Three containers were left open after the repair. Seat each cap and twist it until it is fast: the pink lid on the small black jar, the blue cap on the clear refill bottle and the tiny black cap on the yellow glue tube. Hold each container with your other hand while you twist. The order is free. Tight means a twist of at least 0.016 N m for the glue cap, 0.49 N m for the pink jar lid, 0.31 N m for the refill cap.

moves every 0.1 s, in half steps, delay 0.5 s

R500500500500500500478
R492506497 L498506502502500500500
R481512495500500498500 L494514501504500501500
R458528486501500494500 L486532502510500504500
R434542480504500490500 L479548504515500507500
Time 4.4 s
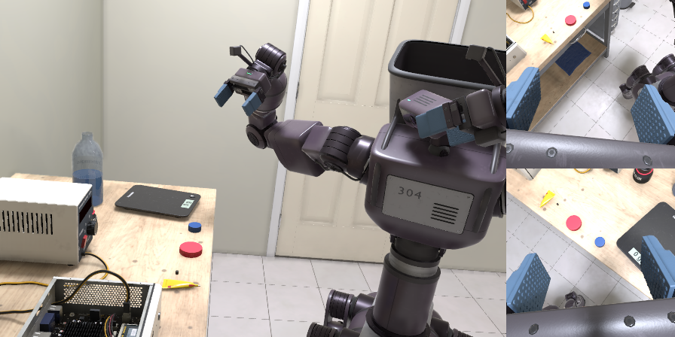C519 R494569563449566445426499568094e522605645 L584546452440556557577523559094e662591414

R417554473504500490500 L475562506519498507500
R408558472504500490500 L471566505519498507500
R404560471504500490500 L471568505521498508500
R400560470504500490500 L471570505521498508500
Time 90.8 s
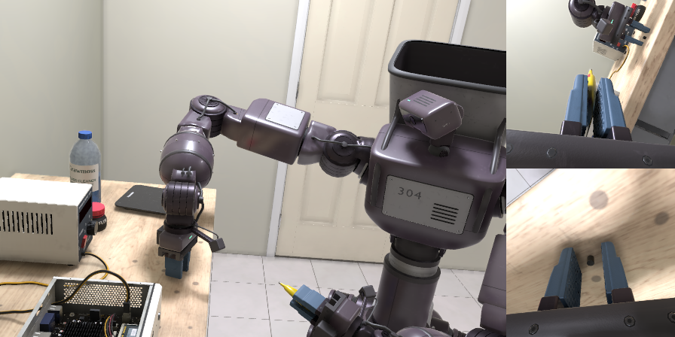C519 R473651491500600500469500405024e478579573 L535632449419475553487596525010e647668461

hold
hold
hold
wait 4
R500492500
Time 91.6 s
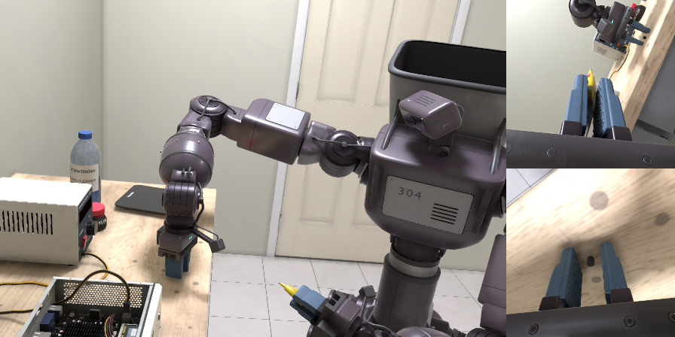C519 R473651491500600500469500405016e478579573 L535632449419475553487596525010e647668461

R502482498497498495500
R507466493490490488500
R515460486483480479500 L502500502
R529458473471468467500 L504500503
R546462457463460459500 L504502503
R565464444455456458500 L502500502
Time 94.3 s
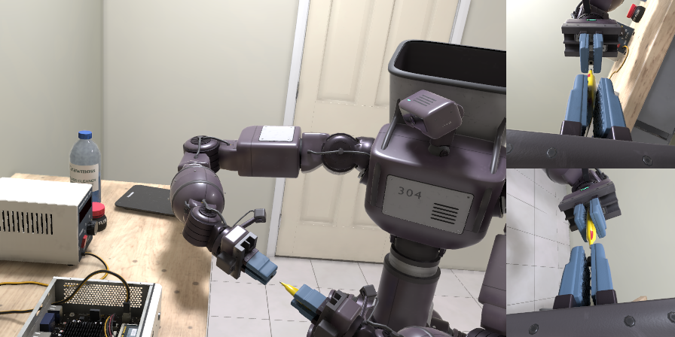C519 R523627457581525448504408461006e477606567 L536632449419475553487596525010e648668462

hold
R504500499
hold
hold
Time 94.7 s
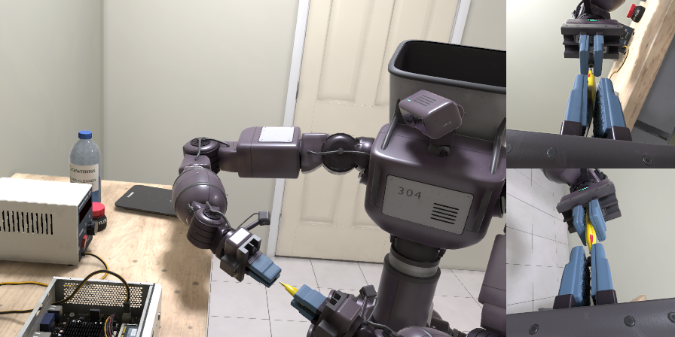C519 R525628456580525445503407462006e477607566 L536632449419475553487596525010e648668462

hold
R500500498523506484500
R502500498549514466500
R502500498574522450500
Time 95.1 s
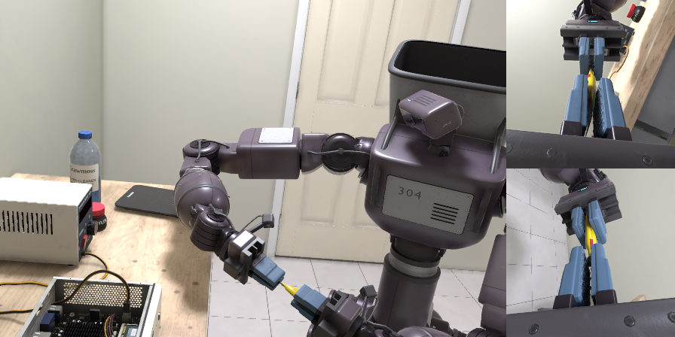C519 R527628455580524445502407462006e477608565 L536632449419475553487596525010e648668462

R502500500588526440500e495456491
R502500500597528434500
R502500498599530432500
R502504498599530432500
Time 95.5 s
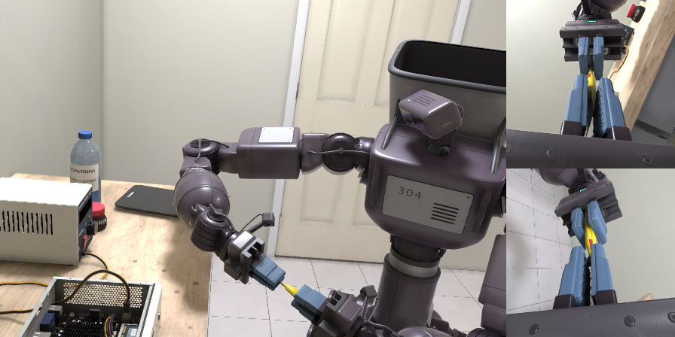C519 R527628454580524445495412454006e477608565 L536632449419475553487596525010e648668462

R500502498597528434500e498462487
R502500500597528434500
R502498500599528434500
R502502500599530432500
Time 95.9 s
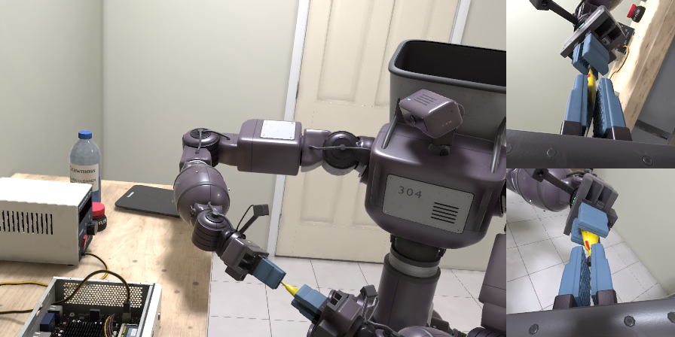C519 R527628455580524445455463419006e476600563 L536631449419475553487596525010e648668462

R500502498599530432500
R500500500599528432500
R502498500599528432500
R500500500599528434500e500472488 L500500500
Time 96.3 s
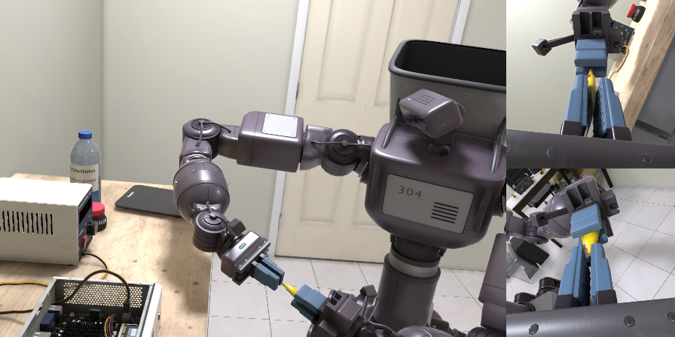C519 R527628455580524445441542432006e476593561 L536632449419475553487596525010e648667462

R500502500599528434500
R500500498599528434500
R500498500599530434500
R502498502599530434500e504474490
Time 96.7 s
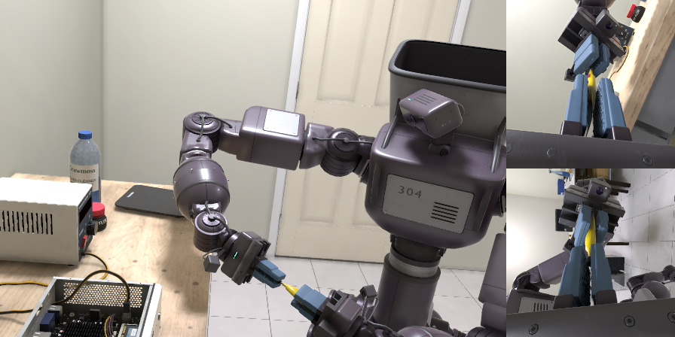C519 R527628455580524445467594491006e476588560 L536632449419475553487596525010e648667462

R500502500599530434500
R500502498597528432500
R500502500599528432500
R500500500599530434500
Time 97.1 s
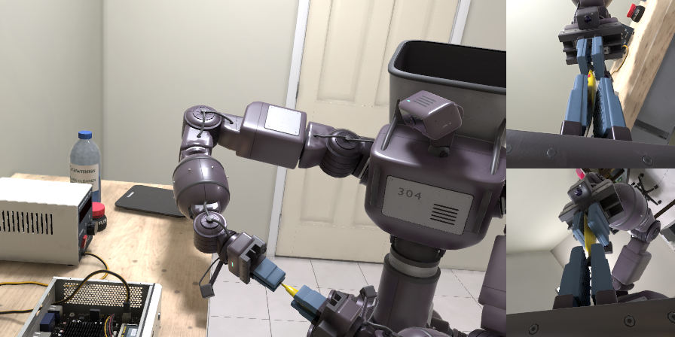C519 R527628454580524446515581557006e476583557 L536632449419475553487596525010e648668461

R500498498599530434500
R500500500599530434500e504476487
R500500500599528432500
R500500498599530432500
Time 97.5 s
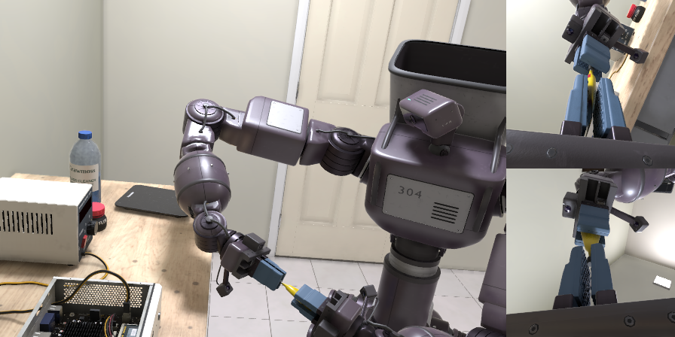C519 R527628455580523445553514584006e477579556 L536632449419475553487596525010e648668462

R500500500599530434500
R500500500599530434500
R500500500595530435500e507474483
R500500500583526443500
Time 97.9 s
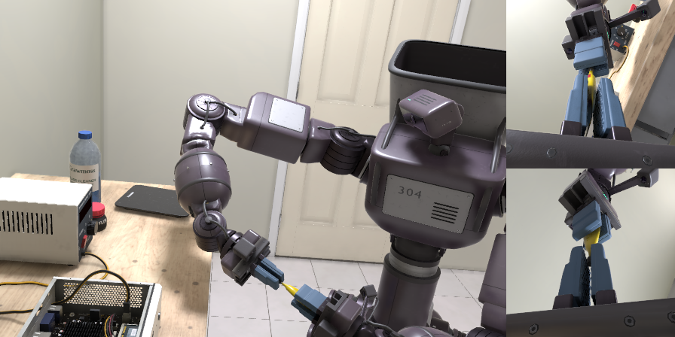C519 R527628455580524445556437554006e477575554 L536632449419475553487596525010e648668462

R500500500565520455500
R500502500539510474500
R500502500516504491500
hold
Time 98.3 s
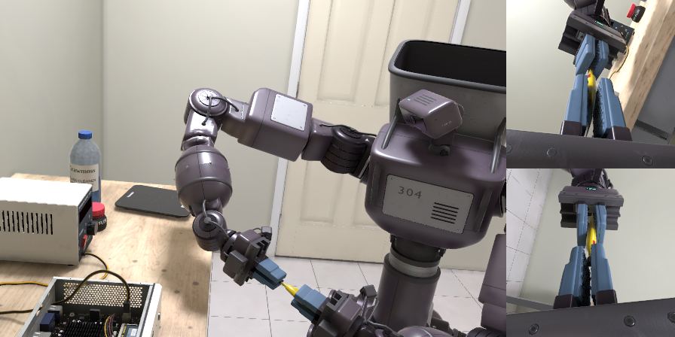C519 R527628454580524445521403487006e478571551 L536632449419475553487596525010e648668462

hold
hold
R498500500500500500500
hold
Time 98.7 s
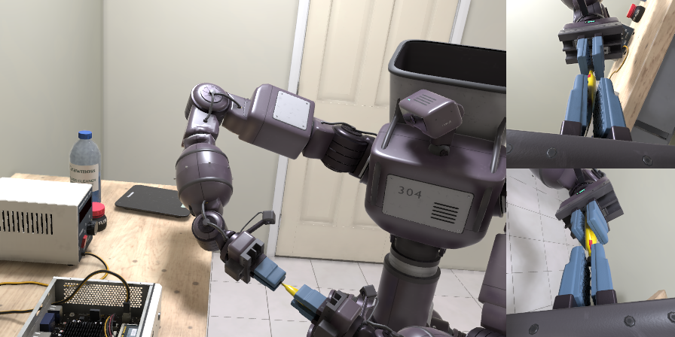C519 R527628454580524445492414450006e479567549 L536632449419475553487596525010e648668462

hold
R498500502
hold
hold
R498500500500500500510
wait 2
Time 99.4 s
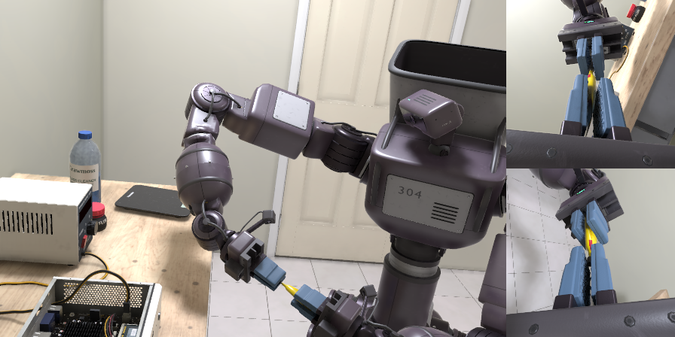C519 R527628455580524445492414450006e479567549 L536632449419475553487596525010e648668462

hold
hold
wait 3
R502500500477494514500
R502500500452486532500
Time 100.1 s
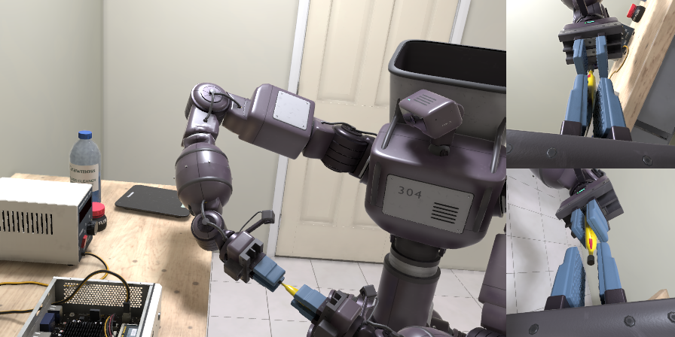C519 R527628455580524445492414450016e479567549 L536632449419475553487596525010e648668462

R500500500424478552500
R500500500410472561500
R500500500401470566500
R500500500399470568500e496516511
R498500500398470570500
R500498500398470570500
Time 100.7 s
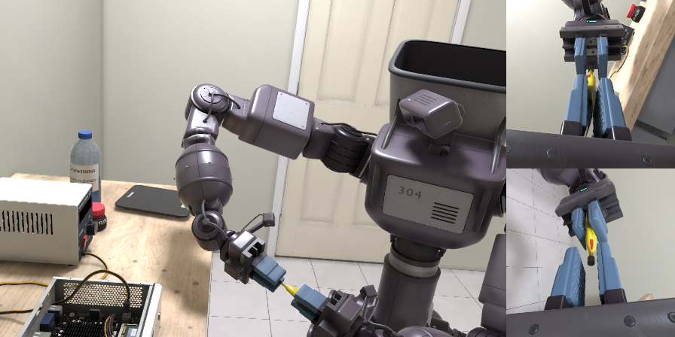C519 R527628455580524445503407464016e479568550 L536632449419475553487596525010e648668462

R500500500399470568500
R500502500399470568500
R500500500398470570500
R500500500398472570500e496516510
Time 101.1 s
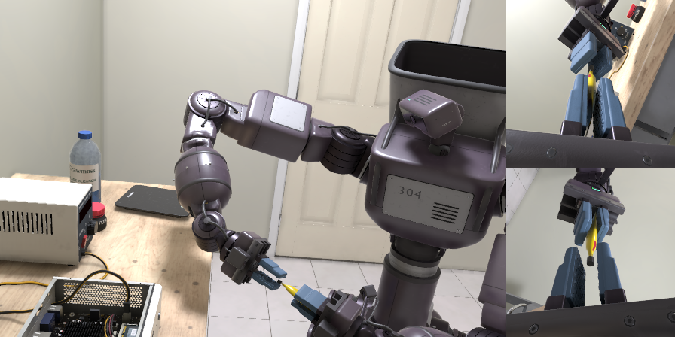C519 R527628455580523445545416530016e478573553 L536632449419475553487596525010e648668462

R500500500399470568500 Le497506506
R502500500401470568500
R500496500399470568500
R502500502398470570500
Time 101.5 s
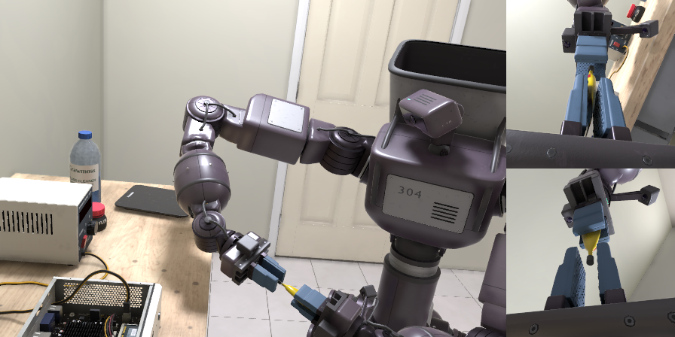C519 R527628455580523445559483579016e477577555 L536632449419475553487596525010e648668462

R500504498398470570500
R500502498399472568500e499520508
R500498502399472568500
R500498502398470570500
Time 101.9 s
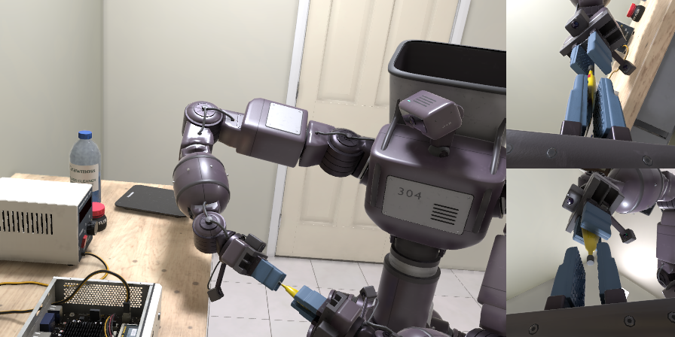C519 R527628454580523445531562572016e476580556 L536632449419475553487596525010e647668462

R500502500400470570500
R498502498401470568500
R500500500399470568500e501526508
R500500500399470568500
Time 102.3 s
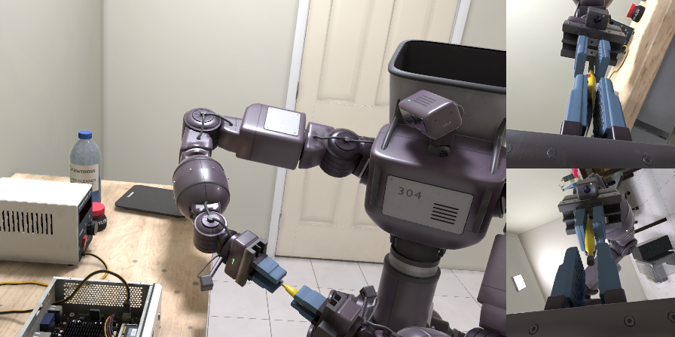C519 R527629454580524445481597514016e476585558 L536632449419475553487596525010e647668462

R500500500399472568500
R500502500399472568500
R500500500398470570500e502536511
R500498500400470570500
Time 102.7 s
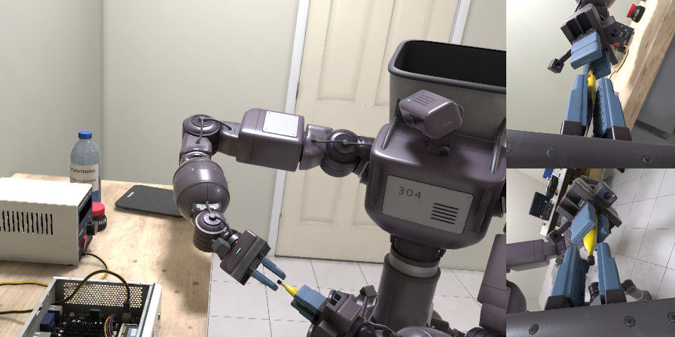C519 R527628454580525446444564447016e476590561 L536632449419475553487596525010e647668462

R500498500400470570500e503536509
R500500500401472566500
R500500500415476558500
R500500500433480545500e509548508
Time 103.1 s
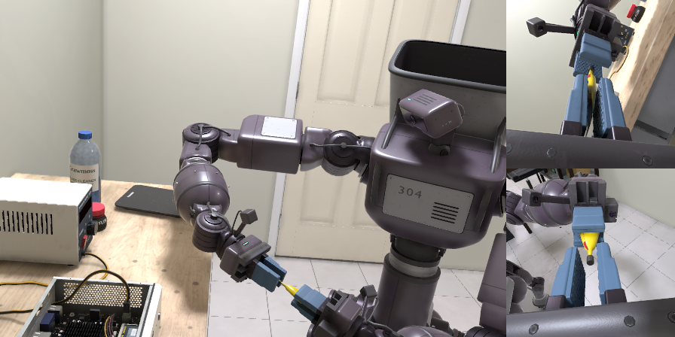C519 R527629454580524445447486417016e476597563 L536632449419475553487596525010e647668463

R500498500461488528500
hold
hold
hold
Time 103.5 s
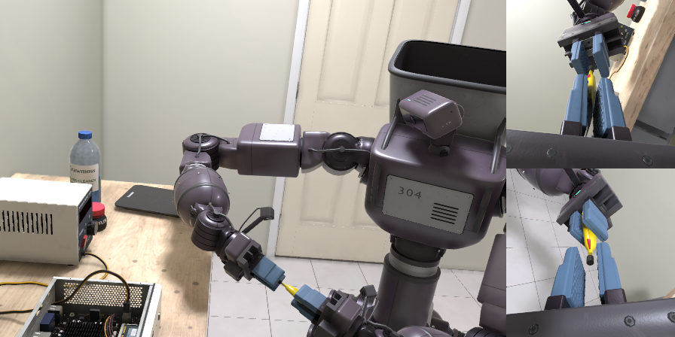C519 R527628454580524445487418445016e477605564 L536632449419475553487596525010e647668462

hold
R500500500500500500491
hold
hold
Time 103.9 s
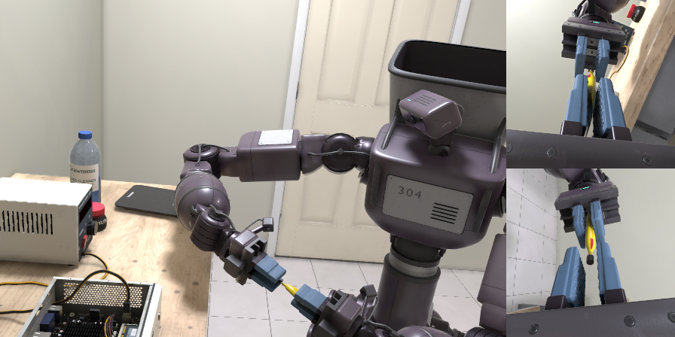C519 R527628454580524445511404473016e478611565 L536632449419475553487596525010e647668462

hold
hold
hold
R500500500500500500497
hold
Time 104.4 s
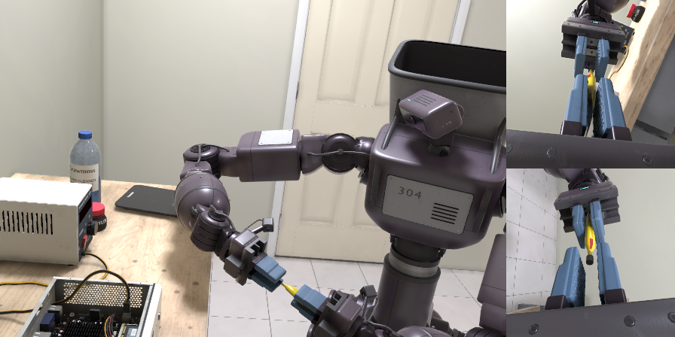C519 R527628454580524445511404473011e478611565 L536632449419475553487596525010e647668462

hold
R502500500523506484508
R502500500549514466500
R502500500574522448500
R502500500588526440500
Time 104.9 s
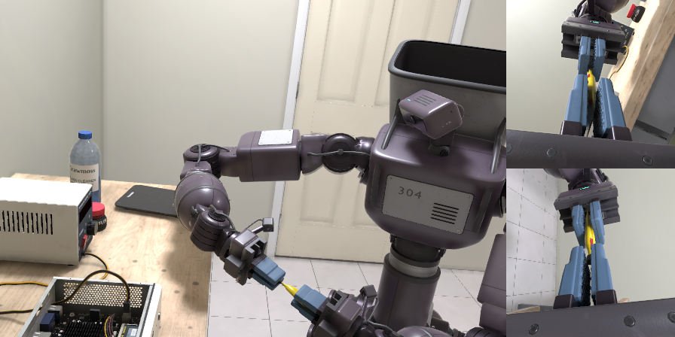C519 R527628454580524445511404473006e478611565 L536632449419475553487596525010e647668462

R500502500597528434500
R500500500599528432500e494452489
R500500500599528432500
R502500500599528432500
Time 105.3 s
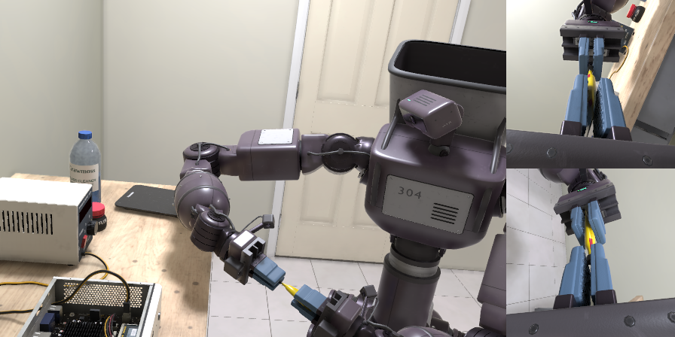C519 R527628454580524445499409459006e478609565 L536632449419475553487596525010e647668462

R502500500599530432500
R502500500599530432500
R500500498599528432500e500464488
R500500498599528432500
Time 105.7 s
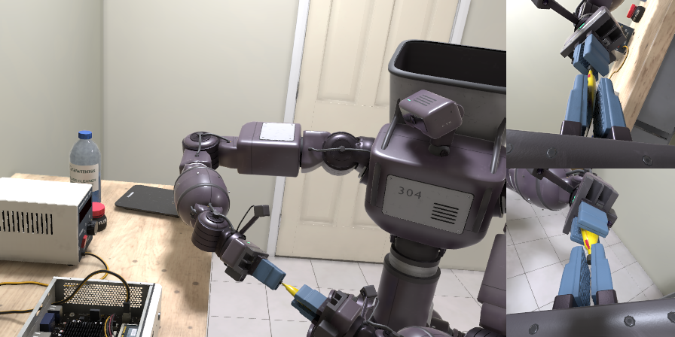C519 R527628454580524445456460419006e476601564 L536632449419475553487596525010e647668462

R500500498599530434500
R502502500599530434500
R500502498599530432500
R502500498599528432500
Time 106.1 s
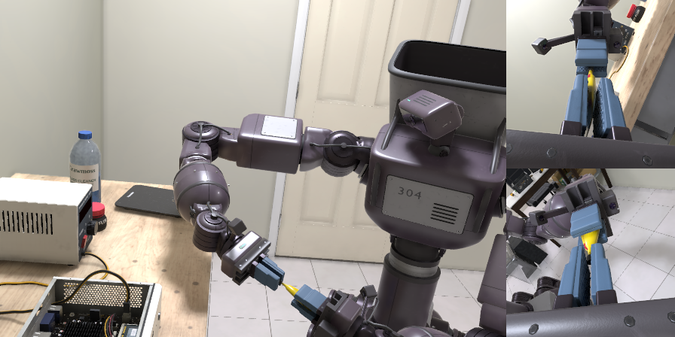C519 R527628455580524445440541431006e476594562 L536632449419475553487596525010e647668462

R502498500599530432500
R502500500599530432500
R500500500599530432500e502472488
R500500498599528432500
